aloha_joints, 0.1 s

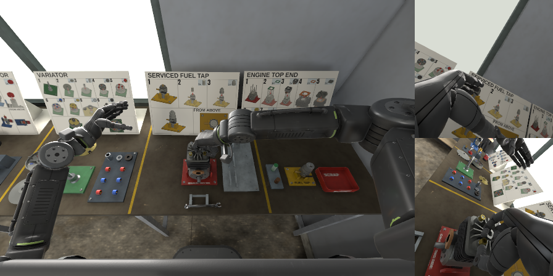R joints 82 35 -103 115 62 -42 25, 430 9 185, 0 0 -100, 42 91 0, 6, tips 13 26 90, 18 53 93, 5 37 59, -8 34 54, -17 34 48. L joints -7 34 14 116 85 -37 31, 504 255 299, 38 -90 -22, -92 -35 -17, 81, tips 13 10 103, 18 -89 104, 3 -89 105, -11 -90 102, -24 -88 86. Torso joints 814. Base. Head 0 53. Camera 128 1 677, 60 0 -80, 0 -100 0
[-0.118, 0.587, 0.238, 2.032, 1.479, -0.648, 0.549, 1.00, 0.013, 0.010, 0.103, 0.018, -0.089, 0.104, 0.003, -0.089, 0.105, -0.011, -0.090, 0.102, -0.024, -0.088, 0.086, 1.436, 0.609, -1.793, 2.010, 1.076, -0.741, 0.438, 0.07, 0.013, 0.026, 0.090, 0.018, 0.053, 0.093, 0.005, 0.037, 0.059, -0.008, 0.034, 0.054, -0.017, 0.034, 0.048, 0.814, 0.000, 0.000, 0.000, -0.001, 0.921]

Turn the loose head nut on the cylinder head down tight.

[-0.119, 0.587, 0.239, 2.032, 1.479, -0.648, 0.549, 1.00, 0.013, 0.010, 0.103, 0.018, -0.089, 0.104, 0.003, -0.089, 0.105, -0.011, -0.090, 0.102, -0.024, -0.088, 0.086, 1.436, 0.608, -1.793, 2.010, 1.076, -0.741, 0.438, 0.02, 0.006, 0.029, 0.089, 0.025, 0.049, 0.092, 0.005, 0.037, 0.059, -0.008, 0.034, 0.053, -0.017, 0.034, 0.048, 0.814, 0.000, 0.000, 0.000, -0.002, 0.921]
